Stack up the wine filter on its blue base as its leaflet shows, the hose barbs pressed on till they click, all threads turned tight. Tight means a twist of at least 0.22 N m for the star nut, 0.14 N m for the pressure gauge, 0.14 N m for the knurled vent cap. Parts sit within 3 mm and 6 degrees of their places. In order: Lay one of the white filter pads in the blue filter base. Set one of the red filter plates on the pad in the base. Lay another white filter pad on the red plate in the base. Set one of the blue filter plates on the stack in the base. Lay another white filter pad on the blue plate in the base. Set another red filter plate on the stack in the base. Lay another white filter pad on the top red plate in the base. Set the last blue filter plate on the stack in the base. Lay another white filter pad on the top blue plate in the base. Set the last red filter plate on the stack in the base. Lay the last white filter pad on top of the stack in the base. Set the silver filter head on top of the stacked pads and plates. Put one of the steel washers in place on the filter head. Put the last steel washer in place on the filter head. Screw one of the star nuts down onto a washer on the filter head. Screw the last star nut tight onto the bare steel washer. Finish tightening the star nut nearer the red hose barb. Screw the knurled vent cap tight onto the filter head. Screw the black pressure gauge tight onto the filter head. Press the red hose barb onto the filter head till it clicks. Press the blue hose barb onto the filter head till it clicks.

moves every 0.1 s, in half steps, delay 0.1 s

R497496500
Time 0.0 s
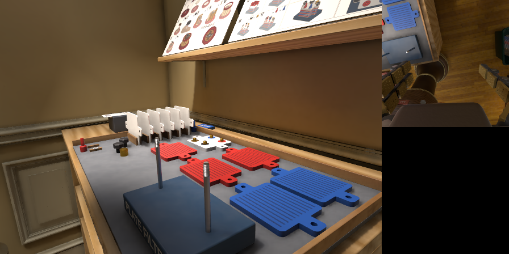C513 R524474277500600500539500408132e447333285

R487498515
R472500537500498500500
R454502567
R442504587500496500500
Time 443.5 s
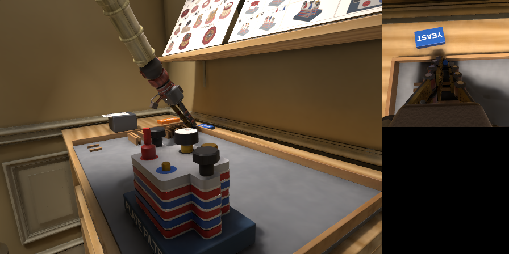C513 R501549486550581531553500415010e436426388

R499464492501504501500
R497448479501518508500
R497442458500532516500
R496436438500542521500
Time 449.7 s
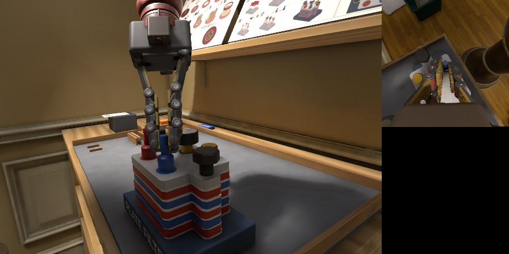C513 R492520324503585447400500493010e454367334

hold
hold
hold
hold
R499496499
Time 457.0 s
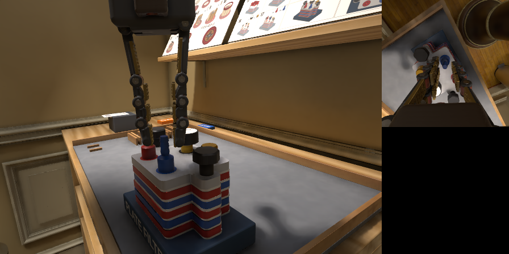C513 R492515321500600500400500493026e454350309

R484420488
R479410484
R476414484
R479424484
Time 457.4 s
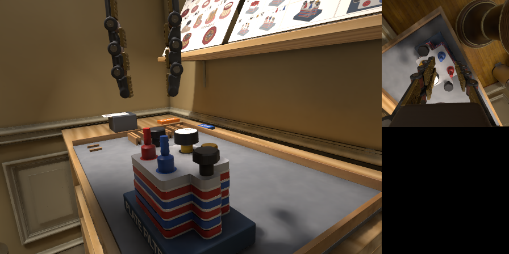C513 R489498319501600500400501493046e441339304

R484446488
R491466492
R496484496
hold
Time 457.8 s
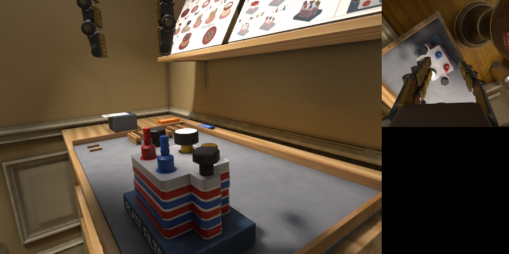C513 R486488317500600500400500493060e430332300

hold
hold
hold
hold
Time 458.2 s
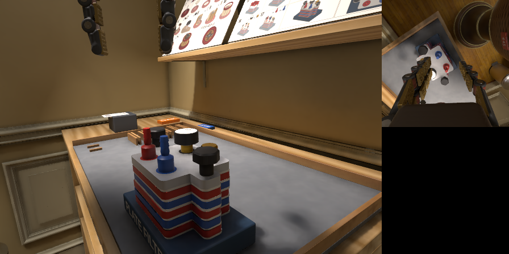C513 R486488317500600500400500493060e430332300

hold
hold
hold
hold
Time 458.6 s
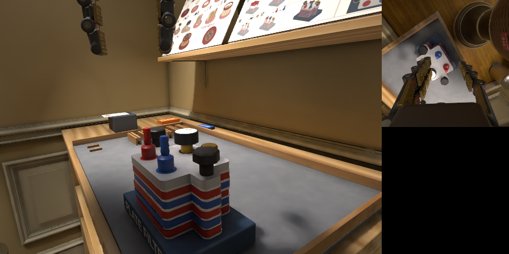C513 R486488317500600500400500493060e430332300

hold
hold
hold
hold
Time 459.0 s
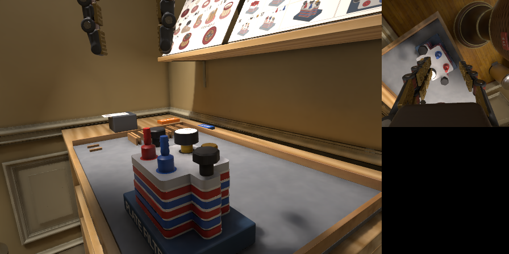C513 R486488317500600500400500493060e430332300

done
